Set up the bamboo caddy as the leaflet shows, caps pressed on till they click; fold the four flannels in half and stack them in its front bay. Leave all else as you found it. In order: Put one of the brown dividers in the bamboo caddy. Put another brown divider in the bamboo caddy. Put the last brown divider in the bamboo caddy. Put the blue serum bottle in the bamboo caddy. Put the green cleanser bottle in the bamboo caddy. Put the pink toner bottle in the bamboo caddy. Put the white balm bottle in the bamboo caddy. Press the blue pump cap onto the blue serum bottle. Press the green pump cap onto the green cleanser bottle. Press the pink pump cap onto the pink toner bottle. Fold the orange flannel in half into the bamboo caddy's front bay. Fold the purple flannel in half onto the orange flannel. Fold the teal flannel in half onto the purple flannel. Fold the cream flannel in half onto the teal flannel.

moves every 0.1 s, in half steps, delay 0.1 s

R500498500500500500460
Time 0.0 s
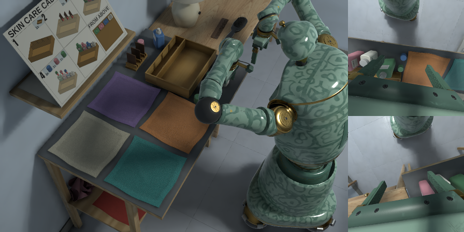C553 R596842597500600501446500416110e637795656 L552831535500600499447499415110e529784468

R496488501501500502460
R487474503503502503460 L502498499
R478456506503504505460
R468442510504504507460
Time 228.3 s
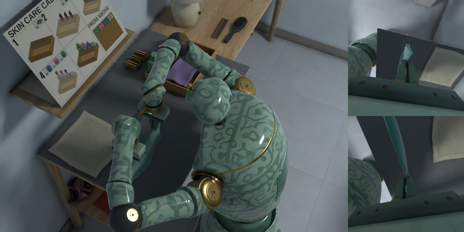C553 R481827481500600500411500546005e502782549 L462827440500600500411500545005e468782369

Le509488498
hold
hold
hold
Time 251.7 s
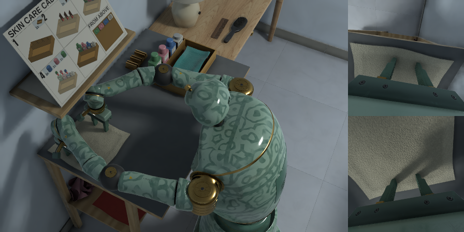C553 R420873512500600500416500554051e488814537 L397873474500600500416500554050e448821422

R500506500
hold
L502504501500500500500
hold
hold
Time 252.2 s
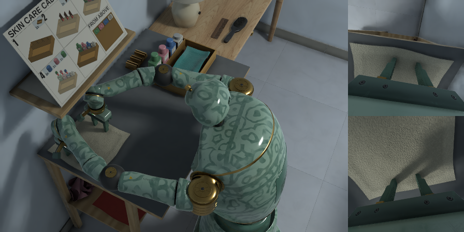C553 R420873512500600500416500554051e488815537 L397873473500600500416500554050e448821422

R500504500500500500490 L502504501500500500490
R500504500500500500490 L502504501500500500490
R500504500500500500490 L502504501501500498490
R500504500500500500490 L500506500501500498490
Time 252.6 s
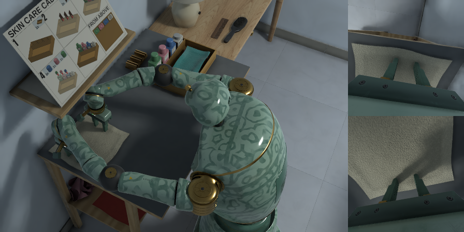C553 R420873512500600500416500554034e488815537 L397873474500600500416500554041e448821422

R502504501500500500490 L500506500500500500490
R502504501500498500490 L501504498500500500490
R500504500500500500490 L501504498500500500490
R500504500500500500490 L500506500500500500490
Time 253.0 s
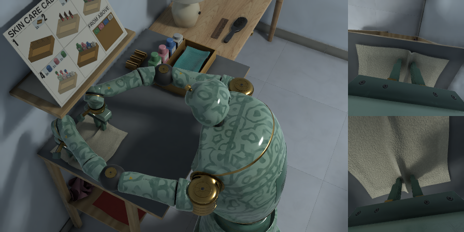C553 R420873512500600500416500554016e488815537 L397873474500600500416500554024e447821422

R500506500500500500495
L500504500500500500495
R500504500500500500493
R500504500500500500493 L501506498500500500493
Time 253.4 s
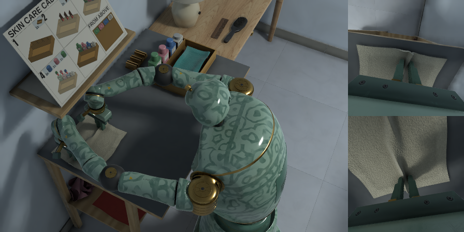C553 R420873512500600499416500554007e488815538 L397873474500600500416500554013e448821422

R500500500500500500506 L500500500
L500500500500500500504
hold
hold
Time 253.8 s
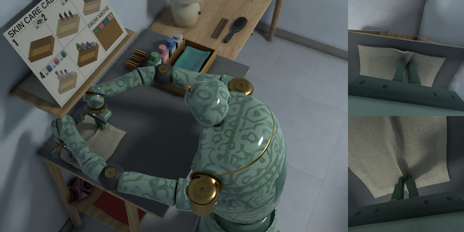C553 R420873512500600499416500554012e488814538 L397873474500600500416499554012e447821422

hold
R500502500500500500494 L501502498500500500494
R500500500500500500494 L501502498500500500494
L501500498500500500494
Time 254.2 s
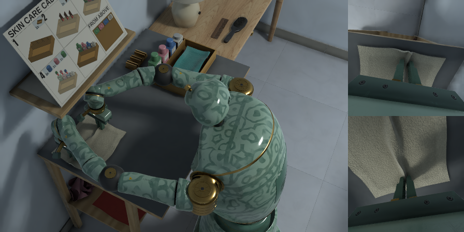C553 R420873512500600500416500554006e488814538 L397873474499600501416499554006e447821421

hold
hold
R500500500500500500490
L500500500498500499490
hold
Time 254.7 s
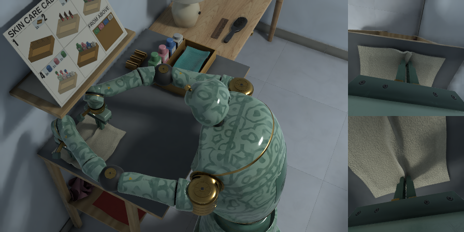C553 R420873512500600499416501554004e488814537 L397873474500600501416499554004e447821421

L500500500500500500500
hold
R500498500 L501498498
hold
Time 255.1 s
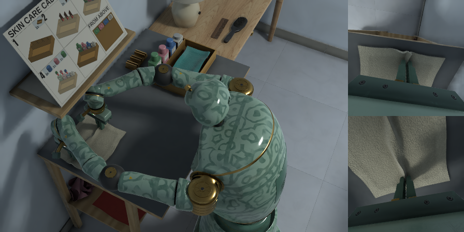C553 R420873512500600499416501554004e488814537 L397873474500600500416500554004e448821422

R502496501 L502496501
L502496501
hold
hold
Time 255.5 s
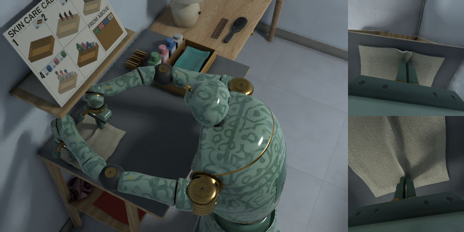C553 R420873512500600499416500554004e488814538 L397873474500600500416500554004e447821422

R503488497 L503488497
R507476496 L507476496
R512466495 L512464495
R514462493 L516460494
R522466489 L522464487
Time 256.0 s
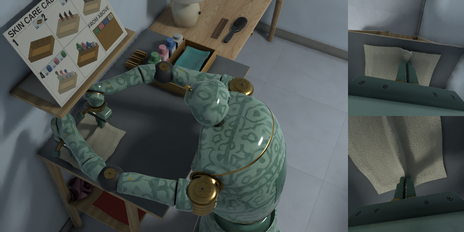C553 R421868511500600500416500554004e489810539 L398867473500600500416499554004e447818418

R531472484 L531472484
R541480480 L541480480
R545486479 L546486477
R548490476 L548490474500498500500
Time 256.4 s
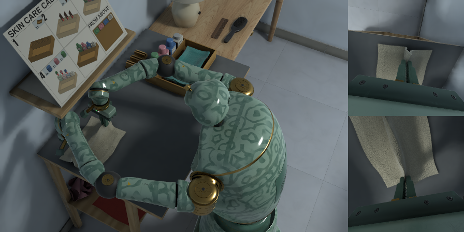C553 R428862508499600500416500554004e491806546 L405862469499600500416499554004e446815408

R548490474499498498500 L550490474
R548488476499496498500 L550488474501496498500
R547484478501494498500 L550484474501494498500
R546482477500492500500 L550482476499492498500
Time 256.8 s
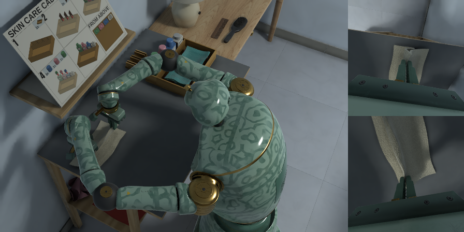C553 R437860503500600499415500553004e493805550 L414860464499600500415499553004e446814399

R546480477500490500500 L548482476499492498500
R545476479501492498500 L546480477500492500500
R543474478501494498500 L546478477500492500500
R541470480 L545472479
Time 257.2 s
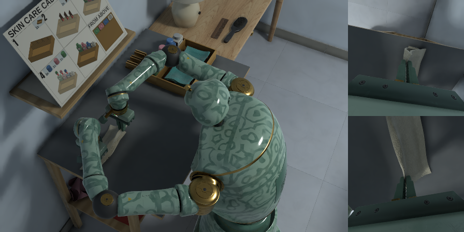C553 R446856499500600500412500548004e495801552 L425857459499600500412499548004e447810391

R538466483500496500500 L542468482
R537462485 L538462483501498498500
R535460485 L537460485
R535460485 L537458485
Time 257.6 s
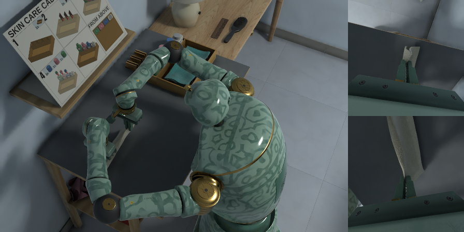C553 R454849495499600500411499545004e497797554 L433850455500600500411499546004e450805385

R535462487501500498500 L537458487
R532460488 L534456488
R530456489 L532456490
R529454493 L529452493
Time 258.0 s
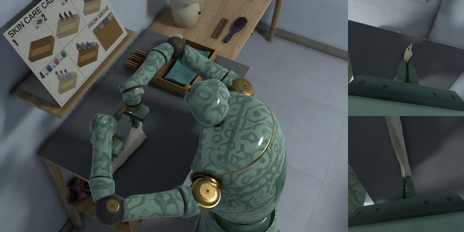C553 R462840492500600500411500546004e500790554 L442840452500600500411500546004e453796381

R526452497 L526452497
R521456499e510482501 L523454498
R517462498 L519460499
R513470497 L515468500
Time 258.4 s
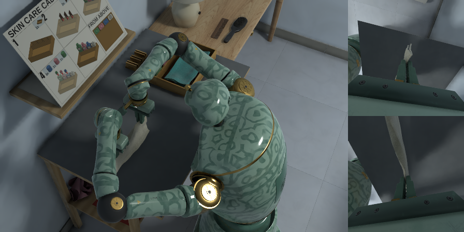C553 R467831491500600500411500546004e502787554 L446831451500600500411500546004e455791381

R511478499 L511476499
R506488500 L506488500
hold
L502500501
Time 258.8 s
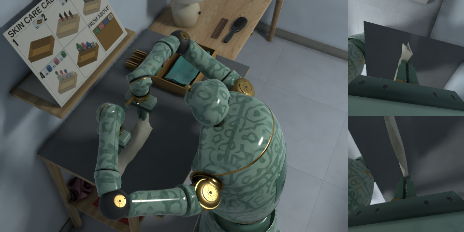C553 R469826491500600500411500546004e503784554 L449826451500600500411500545004e457787381

hold
hold
hold
hold
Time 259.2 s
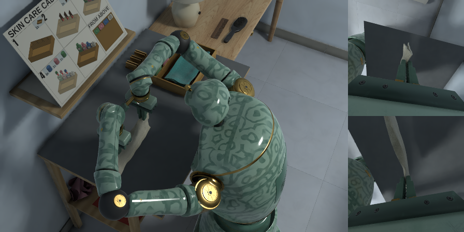C553 R469826491500600500411500546004e503784554 L449826451500600500411500545004e457787381

hold
hold
hold
hold
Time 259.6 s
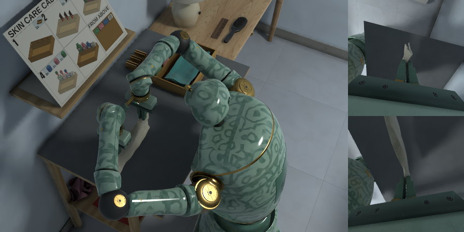C553 R469826491500600500411500546004e503784554 L449827451500600500411500545004e457787381

hold
hold
hold
hold
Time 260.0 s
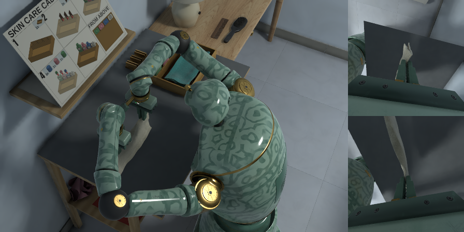C553 R469826491500600500411500546004e503784554 L449827451500600500411500545004e457787381

hold
hold
hold
hold
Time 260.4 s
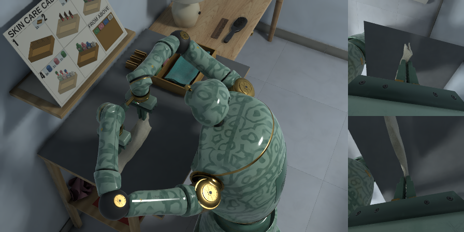C553 R469826491500600500411500546004e503784554 L449827451500600500411500545004e457787381

hold
hold
hold
hold
